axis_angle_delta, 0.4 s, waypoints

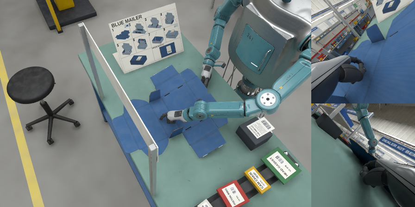R 340 -70 -12, 44 33 -84, 67 51 54, 0, tips 33 78 94, 29 110 121, 5 40 64. L 620 56 5, 7 -6 -100, -78 62 -9, 0, tips 32 -78 95, 29 -110 121, 6 -40 64. Base. Camera 1007 574 1135, -27 -49 -83, -88 48 0

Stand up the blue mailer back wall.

right position: 0.6 0.0 0.1; rotation: 0.65 0.69 0.31 0.1; thumb: 0.0 0.0 0.0; index: 0.0 0.0 0.0; middle: 0.0 0.0 0.0
left position: -2.7 -0.1 4.4; rotation: -0.11 -0.14 -0.98 15.0; thumb: 0.0 0.0 0.0; index: 0.1 0.0 0.0; middle: 0.0 -0.1 0.0
base: 0.0 0.0 0.0
